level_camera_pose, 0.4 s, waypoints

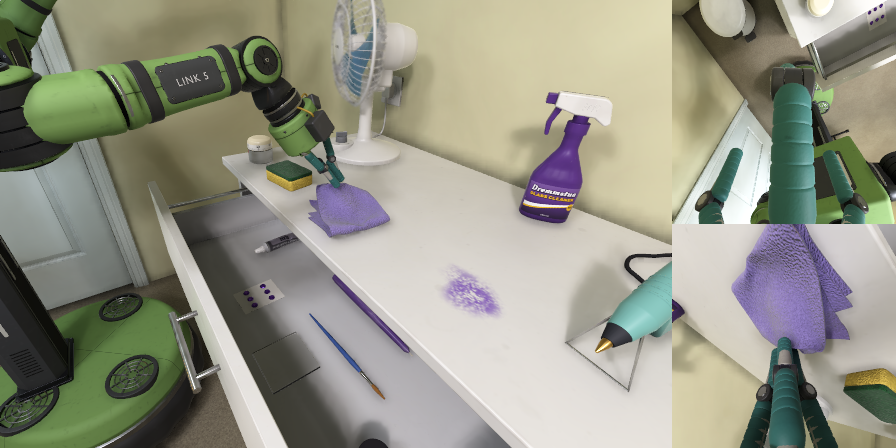R 5 242 554, 53 83 19, -78 56 -27, 4. L -350 -46 890, 0 100 0, 56 0 -83, 102. Camera 515, 1 52 85, 100 -3 0
R501560389553583519422556473004 L413488473500600500556500417102

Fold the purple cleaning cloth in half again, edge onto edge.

R501569391555583514423556470000
